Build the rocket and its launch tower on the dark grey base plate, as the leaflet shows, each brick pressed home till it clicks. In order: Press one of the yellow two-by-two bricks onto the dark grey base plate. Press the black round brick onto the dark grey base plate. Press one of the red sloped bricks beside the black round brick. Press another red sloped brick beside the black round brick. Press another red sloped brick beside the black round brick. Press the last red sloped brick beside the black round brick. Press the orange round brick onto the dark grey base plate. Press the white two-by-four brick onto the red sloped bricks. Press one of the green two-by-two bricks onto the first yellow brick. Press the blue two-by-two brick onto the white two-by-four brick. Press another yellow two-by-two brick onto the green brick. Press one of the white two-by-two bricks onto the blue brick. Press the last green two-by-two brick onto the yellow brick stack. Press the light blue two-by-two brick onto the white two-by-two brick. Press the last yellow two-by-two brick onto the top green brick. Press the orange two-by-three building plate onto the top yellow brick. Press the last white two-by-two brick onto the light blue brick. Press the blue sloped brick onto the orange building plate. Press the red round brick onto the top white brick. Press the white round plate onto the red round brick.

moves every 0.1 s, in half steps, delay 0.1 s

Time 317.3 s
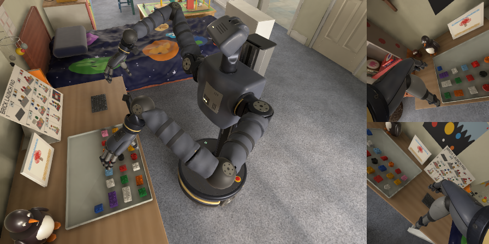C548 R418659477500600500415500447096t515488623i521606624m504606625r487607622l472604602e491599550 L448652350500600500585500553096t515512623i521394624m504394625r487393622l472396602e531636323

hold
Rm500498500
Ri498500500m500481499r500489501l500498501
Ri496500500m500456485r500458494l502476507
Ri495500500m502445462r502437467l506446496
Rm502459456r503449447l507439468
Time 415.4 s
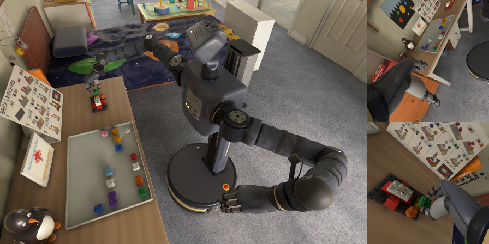C548 R360708509500600501407501462015t515526624i516565625m506545563r490543556l478542551e455644545 L549652305500600500596500472096t515512623i521394624m504394625r487393622l472396602e626641337

R500512500
R500512500
R500514500
R500518500
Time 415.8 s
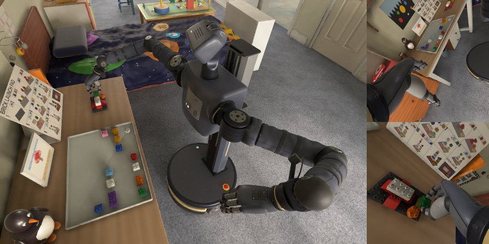C548 R360711509500600501407500463015t515526624i516565625m506545563r490543556l478542551e454645545 L549652305500600500596500472096t515512623i521394624m504394625r487393622l472396602e626641337

R500524500
hold
hold
hold
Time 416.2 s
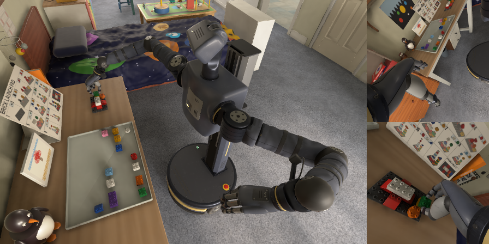C548 R360712509499600501407500463015t515526624i516565625m506545563r490543556l478542551e454645545 L550652305499600500596501472096t515512623i521394624m504394625r487393622l472396602e626641337

R500512500t504527491i503474490
R500506500t501510498i501491498
R499504502t500499500i501501500
R499502502t500498500i501502500
Rt501497500i501503500
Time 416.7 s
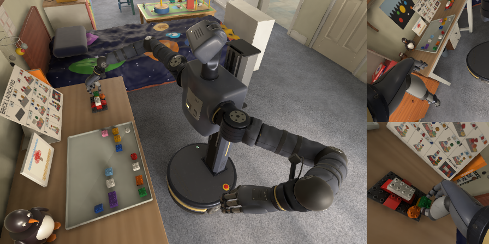C548 R360712509500600501407501462017t515524624i515567625m506545563r490543556l478542551e454645545 L549652305500600500596500472096t515512623i521394624m504394625r487393622l472396602e626641337

Rt501496500i501503500
R500498500t500490500i500511500m500499505r500498504l500498504
R501492498t499493500i499509500m500498507r500499504l500499503
R505472491t500496500m500498507r500498507l501498506
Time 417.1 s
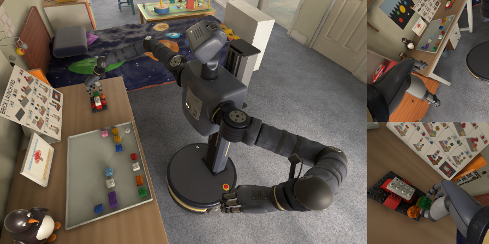C548 R360712509500600501407501463028t515517624i516575625m506544565r490541558l478541553e454645545 L549652305500600500596500472096t515512623i521394624m504394625r487393622l472396602e626641337

R511454480m500500506
R527454452m500500504r500500504l500500503
R542466425501502498500m500500503r500500502l500500502
R552480408m500500502r500500502l500500502
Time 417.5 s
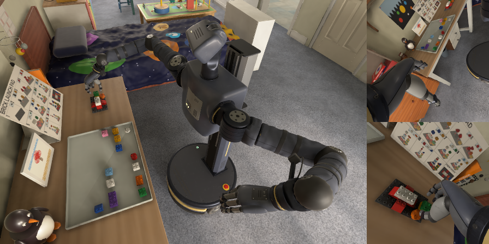C548 R364703501500600501407500463031t515515624i515578625m506543573r490541564l478540558e456643546 L549652305500600500596500472096t515512623i521394624m504394625r487393622l472396602e626641337

R553492404500502500500
R553500404500502500500r500500501
R553502404498504499500r500500501
R554502402
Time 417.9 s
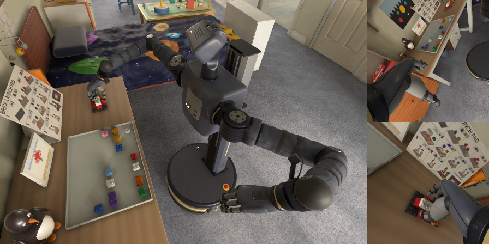C548 R376702481500600501406501465031t515515624i515578625m506543574r490540565l478539559e456643546 L549652305500600500596500472096t515512623i521394624m504394625r487393622l472396602e626641337

R554500402500502500500
R554500402500502500500e457512471
R553500404498504499500e453510463
R551498403
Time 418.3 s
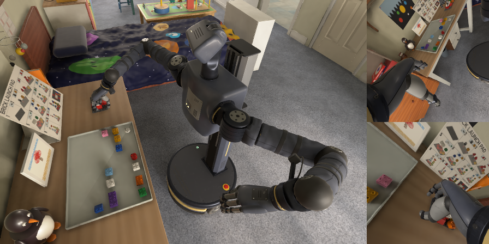C548 R387702460500600501406500467031t515515624i515578625m506543574r490540566l478539559e449646541 L549652305500600500596500472096t515512623i521394624m504394625r487393622l472396602e626641337

R554502402501502498500
R554500402501502498500
R553500404500504500500
R553502404
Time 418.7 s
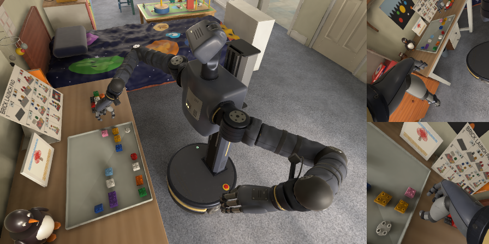C548 R399702439500600501405500469031t515515624i515578625m506543574r490540566l478539559e437651529 L549652305500600500596500472096t515512623i521394624m504394625r487393622l472396602e626641337

R554502402498502499500e444520408
R553502404
R553502404500502500500
R552512408
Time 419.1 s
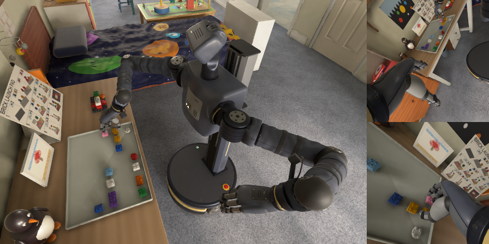C548 R411702418500600500404500470031t515515624i515578625m506543574r490540566l478539559e425656509 L549652305500600500596500472096t515512623i521394624m504394625r487393622l472396602e626641337

R546524418500502500500
R530532447
R515534475e499516472
R504524493
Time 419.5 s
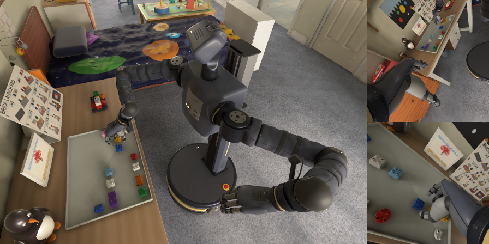C548 R419707403500600500404500472031t515515624i515578625m506543574r490540566l478539559e421663489 L549652305500600500596500472096t515512623i521394624m504394625r487393622l472396602e626641337

hold
hold
hold
R499512502t500505500i500495500
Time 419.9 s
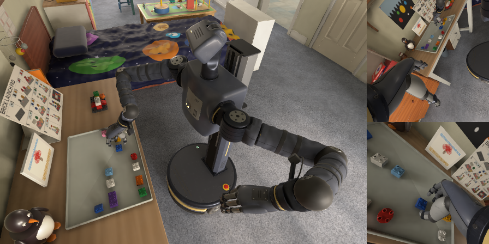C548 R420709403500600500404500472031t515515624i515578625m506543574r490540566l478539559e421663488 L549652305500600500596500472096t515512623i521394624m504394625r487393622l472396602e626641337

R497526503
R497530501
R500524500t500504500i500496500
R500516500t500504500i500496500
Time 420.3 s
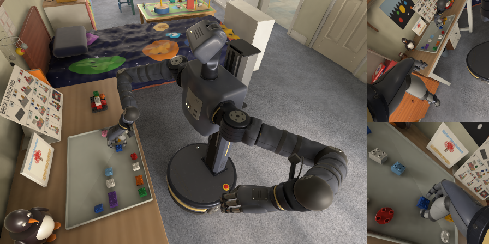C548 R419714403500600500404500472024t516519624i515573625m506543574r490540566l478539559e421666489 L549652305500600500596500472096t515512623i521394624m504394625r487393622l472396602e626641337

R500510500i500496500
R500506500t500504500i500496500
Rt500504500i500496500
Ri500496500
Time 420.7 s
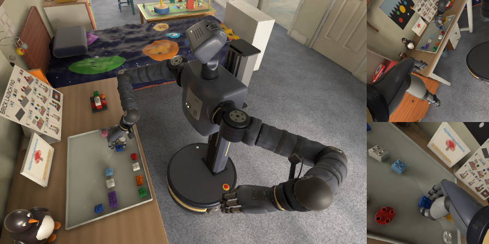C548 R419716403500600500404500472018t516524624i515569625m506543574r490540566l478539559e422667489 L549652305500600500596500472096t515512623i521394624m504394625r487393622l472396602e626641337

Rt500505499i501494499
Rt501519494i502481494m500500497r500500498l501500498
Rt503532488i505470487r500500497
R500496500t503534486i505467485m500500497l501500497
R499476502t503535486i506466485m500500497r500500497
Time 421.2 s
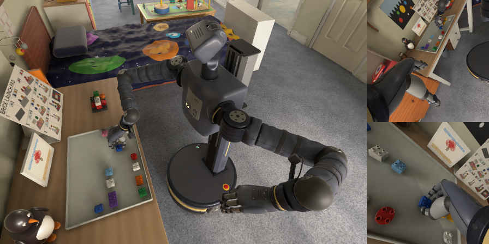C548 R419716403500600500404500472014t516526624i515567625m507543572r490540564l479539558e422667489 L549652305500600500596500472096t515512623i521394624m504394625r487393622l472396602e626641337

R496452507m500500497r500500497l500500498
R484438528500498500500m500500497l500500498e496460530
R470438551t505534486m500500497r500500497l500500498
R459454573501498498500
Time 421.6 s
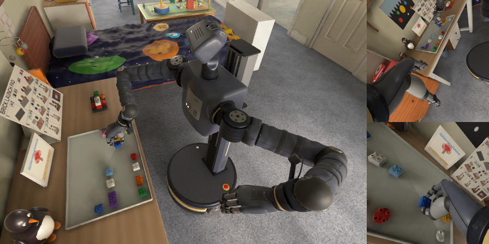C548 R418708406500600500404500471013t514527624i517567625m507544569r490540561l479539555e421662492 L549652305500600500596500472096t515512623i521394624m504394625r487393622l472396602e626641337

R452474585501496498500t506534486m500500497r500501497l500501498
R449486590
R448492592500498500500m500500497r500501498l500501498
R446494592500496500500
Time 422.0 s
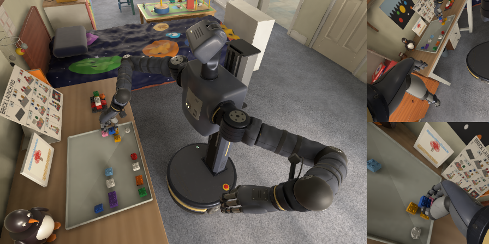C548 R408701423500600500405500469013t515527624i517567625m507544565r490541558l479540553e427656512 L549652305500600500596500472096t515512623i521394624m504394625r487393622l472396602e626641337

R446496592
R448496592500498500500t506534486m500502499r499501499l500501499
R449496590500496500500
R449494590
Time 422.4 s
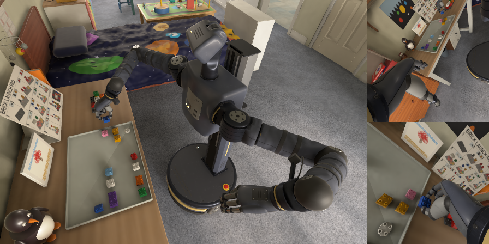C548 R396700443501600500406501467014t515527624i517567625m507544563r490541557l478541552e438651530 L549652305500600500596500472096t515512623i521394624m504394625r487393622l472396602e626641337

R448494592499498502500
R448494592499496502500
R449494590
R447494590500498500500
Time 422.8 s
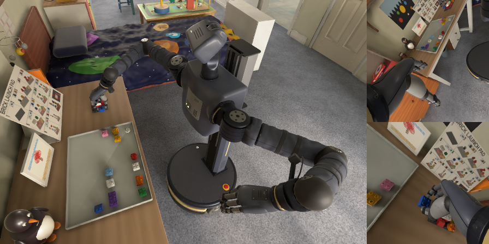C548 R385698462500600500407500464014t516527624i517567625m507546563r490542556l478542551e449646541 L549652305500600500596500472096t515512623i521394624m504394625r487393622l472396602e626641337

R449496590500498500500
R450498587500498500500
R454502580500498500500
R466510558
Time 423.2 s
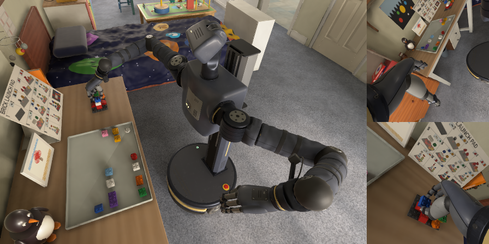C548 R373698482500600500407500463014t516527624i517567625m507546563r490542556l478542551e455643545 L549652305500600500596500472096t515512623i521394624m504394625r487393622l472396602e626641337

R480514535
R492510516
R498504506501500503500
hold
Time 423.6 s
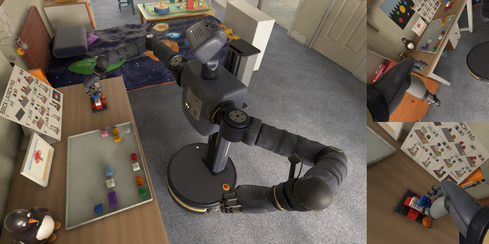C548 R368700491501600499407500462014t516527624i517567625m507546563r490542556l478542551e456643546 L549652305500600500596500472096t515512623i521394624m504394625r487393622l472396602e626641337

hold
hold
R500500500501500498500
R500506500501502498500
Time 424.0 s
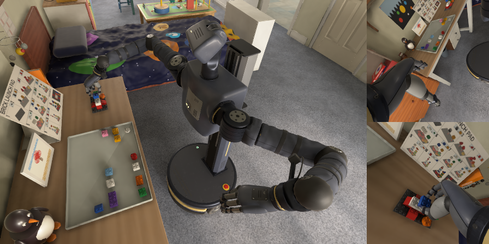C548 R368700491500600500408500462014t516527624i517567625m507546563r490542556l478542551e456643546 L549652305500600500596500472096t515512623i521394624m504394625r487393622l472396602e626641337

R496514499502506501500
R496522499
R500524500
R501520503
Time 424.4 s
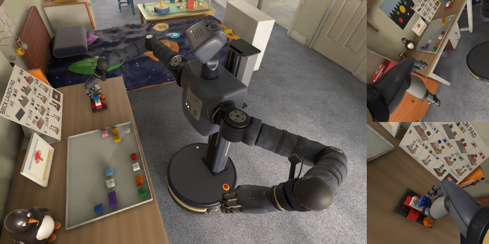C548 R368703491500600501407500464014t516527624i517567625m507546563r490542556l478542551e455644545 L549652305500600500596500472096t515512623i521394624m504394625r487393622l472396602e626641337

R500512500t506534486i504466485r500501499
R500510500500502500500
R500512500
R500518500
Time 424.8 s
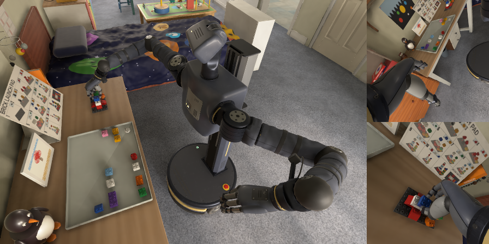C548 R368706491500600501406500465014t519526624i516566625m507546563r490543556l478542551e455644545 L549652305500600500596500472096t515512623i521394624m504394625r487393622l472396602e626641337

R500524500
R500526500
hold
Rt501535486
hold
R500526500
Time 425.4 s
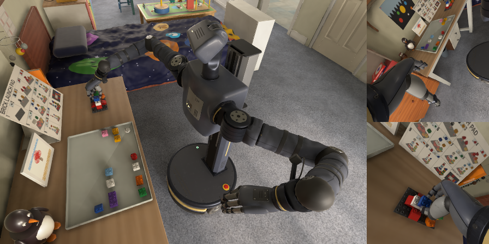C548 R368706490499600501406499465014t518526624i515566625m507546563r490543556l478542551e455644545 L550652305499600500596501472096t515512623i521394624m504394625r487393622l472396602e626641337

R500520500
R500512500
R499504502501498498500
R499498502
R499496502500496500500
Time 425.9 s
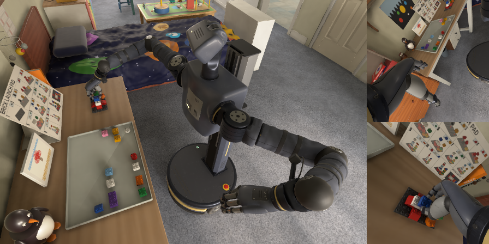C548 R368706490499600501406500465014t517526624i515566625m507546563r490543556l478542551e455644545 L549652305500600500596500472096t515512623i521394624m504394625r487393622l472396602e626641337

hold
R500500500500498500500
R500504500
R500510500
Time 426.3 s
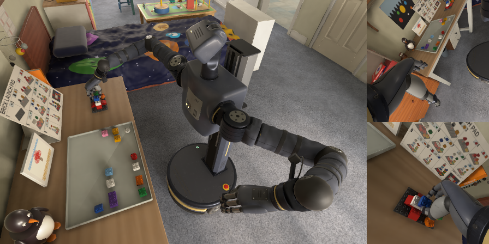C548 R368705491500600501407500463014t517527624i515566625m507546563r490543556l478542551e455644545 L549652305500600500596500472096t515512623i521394624m504394625r487393622l472396602e626641337

R500514500
R502518501
R499524502
R499526502
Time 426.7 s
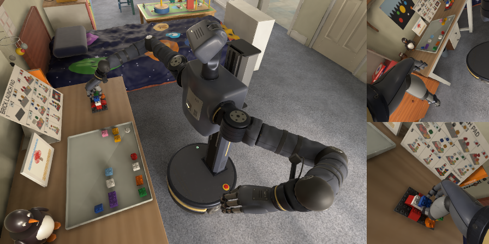C548 R368706490499600501407499463014t516527624i515566625m507546563r490543556l478542551e455644545 L550652305500600500596501472096t515512623i521394624m504394625r487393622l472396602e626641337

hold
R501522503
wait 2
R499514502t502518495i502482495
R499508502t500499500i500499500
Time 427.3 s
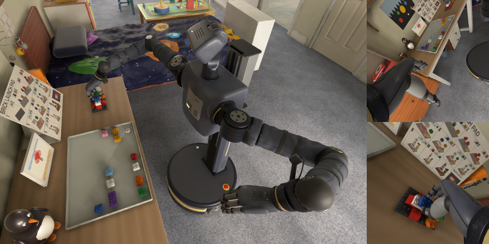C548 R368707491499600500407499463014t516527624i515567625m507546563r490543556l478542551e455644545 L550652305499600500596501472096t515512623i521394624m504394625r487393622l472396602e626641337

R499504502t500498500i500501500
R501502503t500498500i500503500
Rt500497500i500503500
Rt500492500i501508500m500499503r500499502l500499501
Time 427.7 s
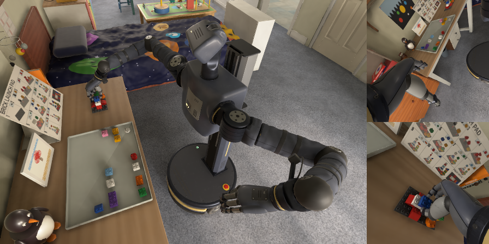C548 R368707491500600501407500463019t516524624i515570625m507546563r490543556l478542551e455644545 L549652305500600500596500472096t515512623i521394624m504394625r487393622l472396602e626641337

R500498500t500491500i501510500m500499506r500498506l501497503
R501494498i500506500r500499504l500499504
R506476489t499497500m500500506r500499503l501499503
R515462475m500500505r500499505l500501504
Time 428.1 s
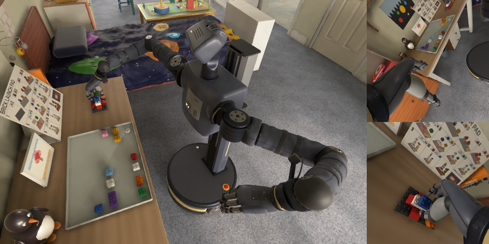C548 R368706490500600501407500463031t516515624i515578625m507544568r490541560l478540554e455644545 L549652305500600500596500472096t515512623i521394624m504394625r487393622l472396602e626641337

R534466448m500499505
R549480422r500500504l500500503
R556492409500502500500
R558500408
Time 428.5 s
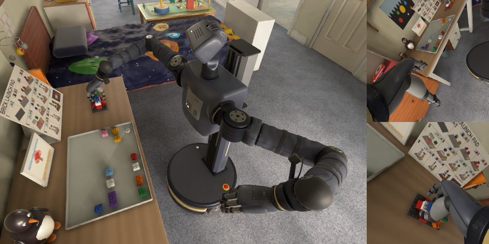C548 R376700478499600501407500463031t515515624i515578625m507543574r490540565l478540558e455644545 L549652305500600500596500472096t515512623i521394624m504394625r487393622l472396602e626641337

R558502408500502500500l501500501
R558504408499504497500
R558504408l501499501
R558504408e452526454
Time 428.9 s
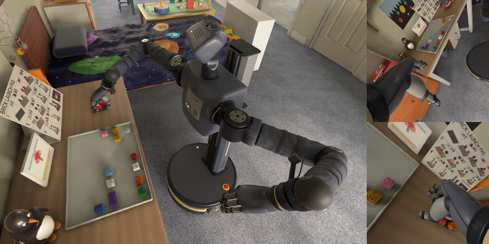C548 R389700458500600501406500466031t515515624i515578625m507543574r490540566l479540559e448648540 L549652305500600500596500472096t515512623i521394624m504394625r487393622l472396602e626641337

R558504408500502500500e446522446
R558504408500504500500e443526437
R558504408
R558508408
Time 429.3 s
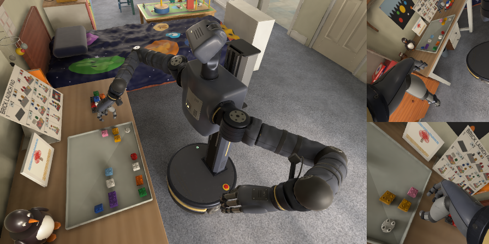C548 R402701438500600500405500467031t515515624i515578625m507543574r490540566l479539560e437653529 L549652305500600500596500472096t515512623i521394624m504394625r487393622l472396602e626641337

R555516413498502499500
R549526424
R534534450
R516536478
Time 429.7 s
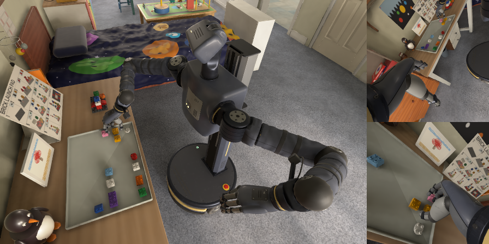C548 R413705420500600500405500468031t515515624i515578625m507543574r490540566l479539560e427662511 L549652305500600500596500472096t515512623i521394624m504394625r487393622l472396602e626641337

R504522493
hold
R500500500
hold
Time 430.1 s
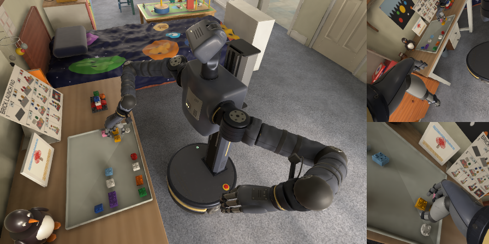C548 R414709419500600500405500468031t515515624i515578625m507543574r490540566l479539560e427665507 L549652305500600500596500472096t515512623i521394624m504394625r487393622l472396602e626641337

R499502502t500504500i500496500
R497514501t500505500i500495500
R497526501t500505500i500495500
R499528502t500504500i500495500
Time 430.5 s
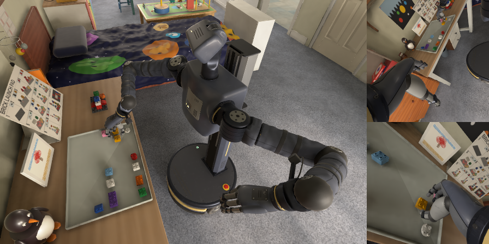C548 R414711419500600500405500468026t515518624i515574625m507543574r490540566l479539560e427665508 L549652305500600500596500472096t515512623i521394624m504394625r487393622l472396602e626641337

R499524502t500504500i500495500
R500518500t500504500i500495500e501502498
R500512500t500504500i500495500e499498496
Rt500504500i500495500
